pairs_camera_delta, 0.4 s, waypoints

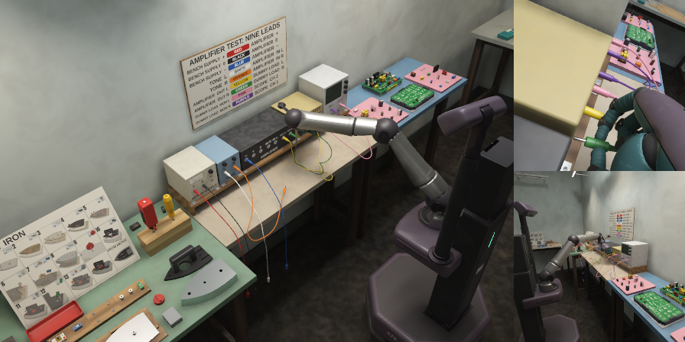R 214 -170 2037, -4 52 86, 77 -53 36, 0, tips 17 35 106, 20 55 108, 7 45 63, -10 43 56, -22 42 51. Base. Camera 2113, -6 -76 -65

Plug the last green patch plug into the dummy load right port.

position x=-5 y=-3 z=+1 thumb thumb_x=+1 thumb_y=+8 thumb_z=-3 index index_x=+0 index_y=-8 index_z=-5 middle middle_x=+0 middle_y=+0 middle_z=+1 ring ring_x=+0 ring_y=+0 ring_z=+0 little little_x=+1 little_y=+0 little_z=+0 | base forward=+0 left=+0 turn_left=+0.0
